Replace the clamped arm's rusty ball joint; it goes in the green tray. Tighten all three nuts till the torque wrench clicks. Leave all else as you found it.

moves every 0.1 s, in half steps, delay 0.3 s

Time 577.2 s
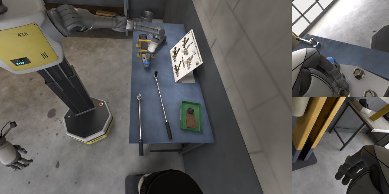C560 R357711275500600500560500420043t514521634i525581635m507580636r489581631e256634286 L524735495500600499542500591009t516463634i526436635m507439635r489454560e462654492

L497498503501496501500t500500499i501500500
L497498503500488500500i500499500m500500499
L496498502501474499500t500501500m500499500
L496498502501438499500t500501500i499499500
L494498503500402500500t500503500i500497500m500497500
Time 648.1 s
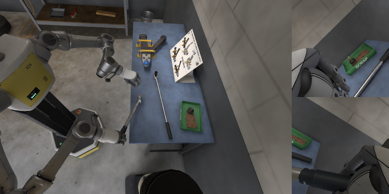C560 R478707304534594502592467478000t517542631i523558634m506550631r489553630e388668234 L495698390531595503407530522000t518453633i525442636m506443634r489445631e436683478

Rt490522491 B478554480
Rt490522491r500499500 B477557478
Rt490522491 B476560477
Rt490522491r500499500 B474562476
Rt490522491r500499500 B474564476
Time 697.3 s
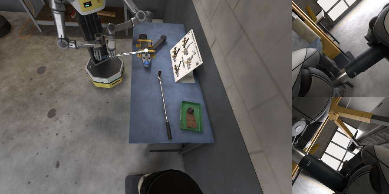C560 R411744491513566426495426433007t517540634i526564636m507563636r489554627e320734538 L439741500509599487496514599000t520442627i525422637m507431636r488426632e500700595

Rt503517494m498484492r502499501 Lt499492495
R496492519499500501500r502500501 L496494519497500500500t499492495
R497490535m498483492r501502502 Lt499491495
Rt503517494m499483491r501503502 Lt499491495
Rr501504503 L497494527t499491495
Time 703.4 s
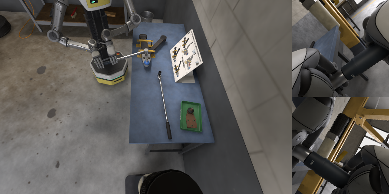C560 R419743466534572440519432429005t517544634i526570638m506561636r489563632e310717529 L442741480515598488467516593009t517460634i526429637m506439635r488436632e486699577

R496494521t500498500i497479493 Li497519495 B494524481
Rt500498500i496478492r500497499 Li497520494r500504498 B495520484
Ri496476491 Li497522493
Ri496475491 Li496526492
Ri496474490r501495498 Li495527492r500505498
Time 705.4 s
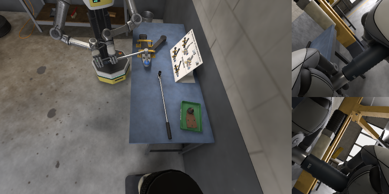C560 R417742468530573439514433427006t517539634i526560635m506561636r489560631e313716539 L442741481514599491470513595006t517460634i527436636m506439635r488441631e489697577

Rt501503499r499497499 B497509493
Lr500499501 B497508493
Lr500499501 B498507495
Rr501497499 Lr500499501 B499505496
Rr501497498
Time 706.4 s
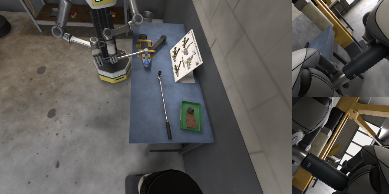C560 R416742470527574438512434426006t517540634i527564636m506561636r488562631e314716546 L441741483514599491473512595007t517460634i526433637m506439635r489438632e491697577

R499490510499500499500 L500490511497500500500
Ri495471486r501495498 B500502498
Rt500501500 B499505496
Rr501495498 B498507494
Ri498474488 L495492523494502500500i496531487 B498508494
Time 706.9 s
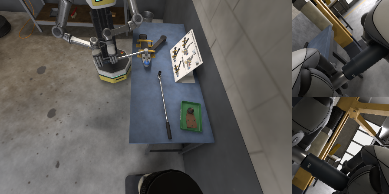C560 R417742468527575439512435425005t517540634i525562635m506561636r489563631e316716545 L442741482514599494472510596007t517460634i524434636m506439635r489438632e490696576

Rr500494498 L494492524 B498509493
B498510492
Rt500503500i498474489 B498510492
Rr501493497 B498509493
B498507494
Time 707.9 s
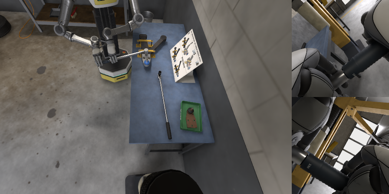C560 R416742472524575438509435424007t517540635i525564636m506562636r489564632e317716553 L441741484513599494475509596008t517460634i526432637m506439635r489437632e492696577

hold
Rt500502499i496470486r500490495 Li492532487
Rm499498499
Rr501489495
Ri496470486
Rm500498499
Rr500489494
R498490511499500499500r500489494 L499490513497500500500
Rr500488494 B499501499
R495490520497500500500m500498499 Li494532488 B497503498
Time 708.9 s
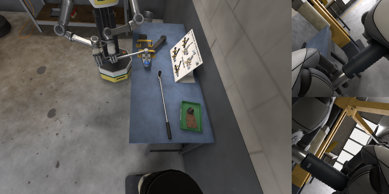C560 R416742471523575438509435424006t517540634i525564636m506562635r489563632e317716553 L441741484513599494475509596008t517460634i527432636m506439635r489438631e493696577

Li494531488 B496506496
B495507495
R492492531 L497492527 B494507495
L495492528494502500500 B494507496
Ri495472487 Lr501503499 B496506497
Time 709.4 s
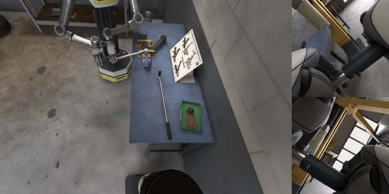C560 R416742471522576439509436424006t517540634i525562635m507561635r488562631e319715554 L441741484513599496475508597009t517460634i525430637m506439635r488438631e492695577

Li495535487
Rm499497499
Lm500501500r500506499
Rr501490496
Rt500502500m500496498 Lr499507498
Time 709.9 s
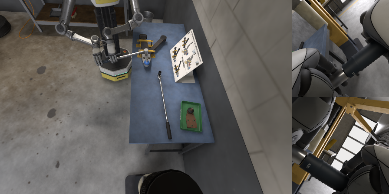C560 R415742472521576439508436423007t517540634i526564636m507562636r488561631e320715557 L441741486513599496476507597011t517460634i527427637m507438636r489436632e492694578

Li492537486m500502499
Lr499508497
Rm500495498
Rr501490496 Lr500508497
Lr501508497
Ri494470486 Lr501509497
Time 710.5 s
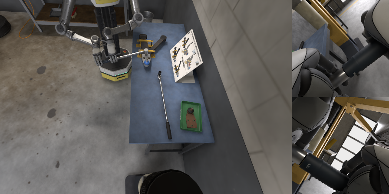C560 R415742472521576439508437423007t517540635i526564636m506562636r488561631e320715557 L441741486513599497476507597010t517460634i526428637m507438635r488436632e492694578

R499488513497500500500 L500488514497500500500
Rm499495497r501492496 B496505496
Rr501493497 B491512492
Rm499495497 Lr500508498 B489514490
Rr501494498
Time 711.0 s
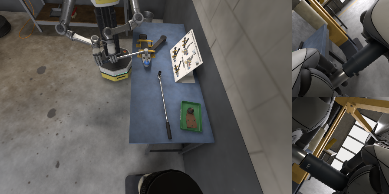C560 R416742470520577440508437422007t517539635i526563636m507562636r489559630e321715556 L442741484513599499476504597010t517460634i526428637m507439635r489438631e491693577

R499488513499500499500i494471486m500494497 L499488516497500500500 B502497503
Rr501494498 Li494538486r501511496
Rt501503499 Lm499503499r501512496
Rr500495498 L498492528492500500500r501509496
Ri495473487r500496498 Lm500499500r500507497
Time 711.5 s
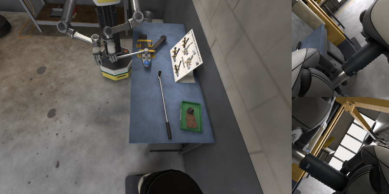C560 R415741471519578440506438422007t517539635i526562635m506562635r489560631e323714558 L442740485512599501477502597011t517460634i526427637m507438635r488436632e490691578

Rt501505498r500497499 Li493532488
Ri496474487r500498499 Lr499506497
R497494527
Rt501505499i497474488r501499499 Li494532488
Rm500495498 Lr500505498
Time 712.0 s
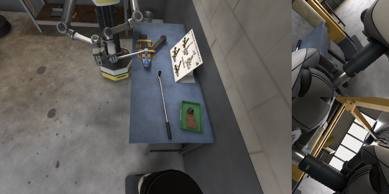C560 R415741471519578440507438422006t517539634i525561635m506561635r489559630e323714558 L442740484512599501476502597008t517460634i527432637m506439635r489440631e490692578

R499490510499500499500r501500500 L500490511497500500500
Lr500504499
R498490517497500500500 L495490517497502500500
Rt501506499i498475489r501501501 Li492530488r500502499
Rt501507499 Lr500501499
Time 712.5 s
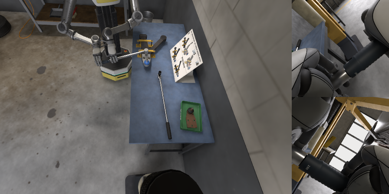C560 R416741469518578440507439421006t517539634i523561635m507561635r489560630e324714557 L443740483512599503476500597007t517460634i529433637m506439635r489441630e489690577

R496494524i498475489 Lr500501500
R492494531t501507498r501502500 L497494527i495531487r500501500
R490494540496502499500r500502500 L497494530493504499500r501500500
R489494544494502497500t501507497 L495492531
R490492546494502497500t501507498 L497492530494504500500
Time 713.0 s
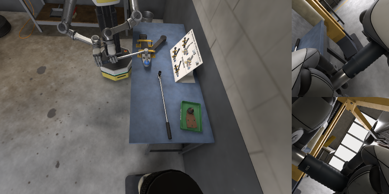C560 R416741470518578440507438421007t516539635i524562635m507561636r489560631e324714558 L442740483512599503476500597007t517460634i525433637m506439635r488441630e489690577

R490492543 Lr500499500
Ri496471487 Li495529488
R493492534m499491496r501500500 L496492524r499499501
Ri495469486m499490495 Lr500499501
R493492537t501504499r500499500 L497492527r500499501
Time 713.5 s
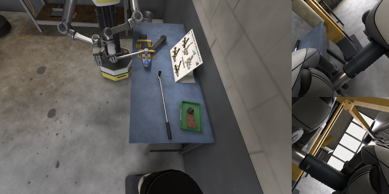C560 R415741472517578439505438422008t517541634i524566637m507564637r489563631e323716560 L442740484512599502477501597006t517460634i526435636m506439635r489440630e490691577

R491492544494502500500m499489494 L497492533494504500500i497529489
R489492553494504500500 L496492540494506500500
R488492557493504499500t501503499i493469486m499488494r500499500e493510519 L493492545494508500500i497529489
R489492558493504499500i493468485m499487493r500499500 L493492545494508500500
R489492553m498485492 L494492541
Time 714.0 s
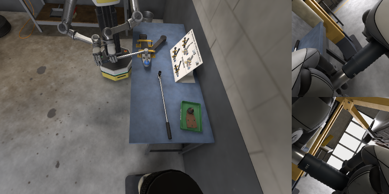C560 R414741473516578439503438422008t517541634i527566636m507565637r489562632e324717561 L442740485512599502479501598007t517460634i524433637m506439635r489438632e491692578

Li497534487
R499486513497500500500t500501500m498483491r500498499 L500488514497500500500r500501499
Rt500500499m499482491 L499488513
Rt500500499m500482490r500498499 Li497535486
Rt500501499m500482490 Lr499501499
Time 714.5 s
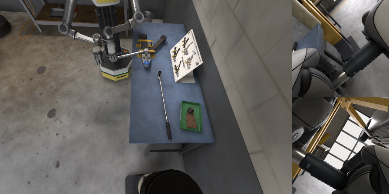C560 R414742475515578439501438422008t517542634i526567636m506566637r489563632e324717561 L441740487512599502481500598009t517460634i524429637m506439635r489437632e492692578

Rt500501500
Rm499482490 Lr500501500 B501498501
B503492506
Rm499481489 B505481515
Ri495471487 B508469525
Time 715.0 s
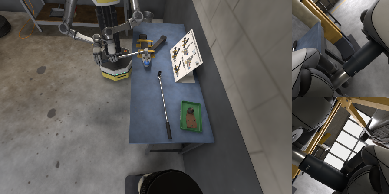C560 R415741473514578439501438421007t517540634i525564636m506564636r489561631e325717560 L442740486512599504480499598008t517460634i527432636m506439635r488438630e491691578

Rt500502500 Li493531488 B511458534
Ri496475488r500503501 B514449541
Rt501506499i496479489r500505502 Li494526489r500499500 B516442546
Rt502509498i497483491m504490494r501506502 B517439548
Rt502514498i498488494m503494497r501504501 L499492507i495518491 B518438549
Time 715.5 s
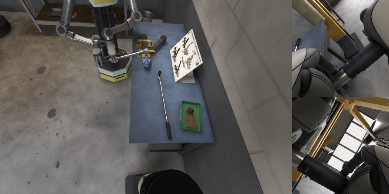C560 R417740467519578440507438422004t516535635i524555633m502557633r488557630e320717543 L443740481512599504473499596005t517460634i527439635m506439635r489439631e484692575

Rt503516497i499495498m502505504 Li497512494 B518440548
Rt503517497i500500501m501513508 Li498508496 B517444545
Rt503517496i501502501 Li499506497 B514451539
Rt503517496i503503502m500509505 Li499504498 B511460532
Rt503516496i503504502 Li500502499 B507471523
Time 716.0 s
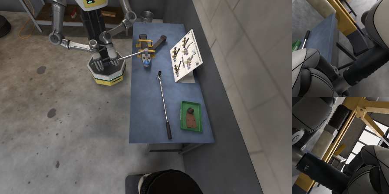C560 R423740452530577443520437425000t516533636i521546629m507549629r489562631e316718509 L447739470512599505458501591001t516462635i523451631m506439635r489438631e473692569

Rt503515496i502505502 Li500501500 B504484513
Ri502505502 Lt500499500i501500500
Ri501504502 Li501499500
Rt502509497i501504501 Li501499500
Rt501507498 Li500498500
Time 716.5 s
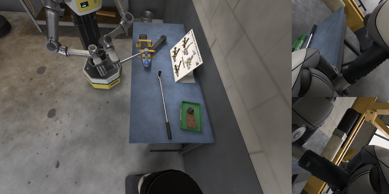C560 R428741444534577446526437427000t517542634i525555634m507561636r489562631e317718495 L451739464511599505450501587002t517461634i523447633m506439635r489438631e469692566

Rt501505498i500502500 Li500498501
Rt501503499 Li500498501
R500494503t500502499i498501501 Li500498501
Rt500501499
Rt500501500i499500500 Li500499500
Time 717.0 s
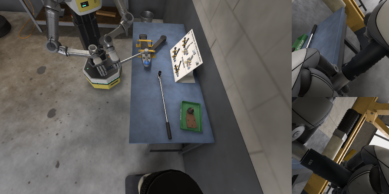C560 R429741444534577446526437427000t518546633i526560635m507561636r489562631e317718495 L451739464511599505450501587004t517460634i524442634m506439635r489438631e469692566

Rt500501500
R499498504t500501500
R493496513500502500500t500501499 L496496510500502500500
R487496523499506499500 L493496516500506500500
R480494533499508499500 L489496523500508500500i500501500
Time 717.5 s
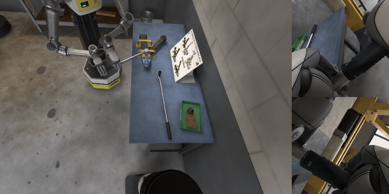C560 R429741444534577446526437427003t517542634i525561635m507561636r489562631e317718495 L451739464511599505450501587005t517460634i525439635m506439635r489438631e469692566

R477496539499508499500 L487496526500508500500
R479496540497508500500i499495499r500499500 L485494524497508500500i499505499
R481496537497508500500t500501500i498492498m499498498e498510514 L487494523497508500500i499508498
R485494530t500499501i498488497m499495497e499504507 L489494520i499510498
Rt500498501i497484496m499493496 Li498512497
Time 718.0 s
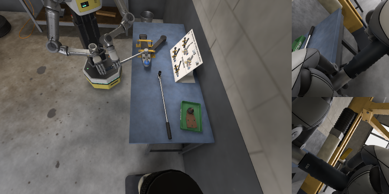C560 R425741449532576444522436426009t517542633i526569637m507564637r489563631e315721500 L449740467511599505454501589009t517460634i526433637m506439635r489438631e472694569

Ri497481495m499491496 Li498515496
Rt500499500i496480494m499490495 Li497517495
R489492520t500499500i496478493m499489494 Li497518495
R488492524494502497500i496477493m499488494r499499500 L490494513494504497500i497518495
R485492527i497476492m499488494 L489494517490506493500i497519494
R481492535493504496500i496476492m499487494 L488494522484508491500i497519494
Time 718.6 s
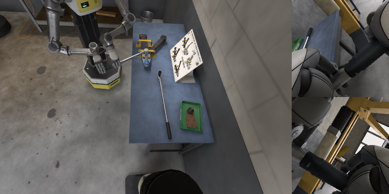C560 R424741451530577443520437425012t517541634i526570637m507566637r489562631e315721500 L449740469511599505456501590009t517460634i526432637m506439635r489438631e472694570

R479492540490506496500i496475491 L485494524480508489500i497520494
R477494545489506495500i495474491m499487493r501500500 L484494529477510489500i497520493
R476494546489506495500i496472490m499486492 L484492529477510489500i497521493
R479492546490506496500i495471489m499485492 L484492529478510491500i496523492
R480492544490504496500i493469489m499484492 L485492527483508492500i496524492
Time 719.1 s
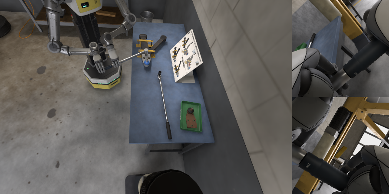C560 R423741453529574440517434427010t517540634i526568637m507565637r488561631e315723503 L448740470517598495460512591008t517460634i526433637m506439635r489438631e475698575

R481492543491502497500i491469488m498483491 Li496525491
R480492539i500467487r500501500 L487488523i497527490
Ri499466487m499481490 Li497528489
Ri495466486m499481489 Li495529489
R484490540m499481488 L478488523493506499500i488527489
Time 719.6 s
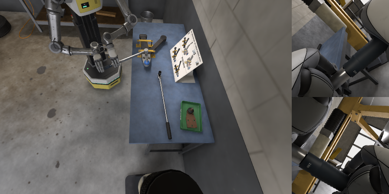C560 R422742454529572437514432428012t517540634i524570637m506566637r489561631e315725506 L448741470521596484465522591009t517461634i525432637m506439635r489438631e476700579

R477490550493504499500m499481488 L473488535493510499500i489527489e512502514
R472492562493508499500m500480488 L477488545493512499500
R475492559 L480488542
Ri495468486m501479487
L488486530
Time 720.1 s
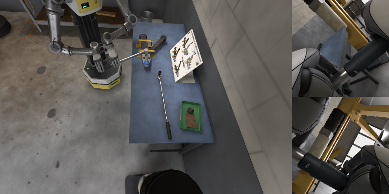C560 R421742456528572437512432428010t517540634i525567637m504565637r489562631e315726507 L447741472521597484466522591008t517461634i526433637m506439635r489438631e477700580

R483490544m498478486 L490486529491504497500
Ri491468485m494478486 Li498533487
Ri491468485m495477485
R483490547492502500500 L488486530
R481490559490504499500m496477484 L481486540493508499500
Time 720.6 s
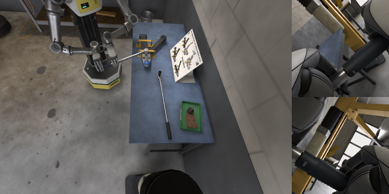C560 R420742457527572436510432427009t517540634i528566636m507565637r489562631e315727508 L447741473521597484468522592009t517461634i523431637m506439635r489438631e478700581

R477492566490506499500i492469486m496476484e501512520 L480488550493510499500
R476492563 L480488547491510497500i496534486
R480490553493502499500
R496488510499500499500m498476484 L496490513497500500500i495536486r500501500
Ri494469487
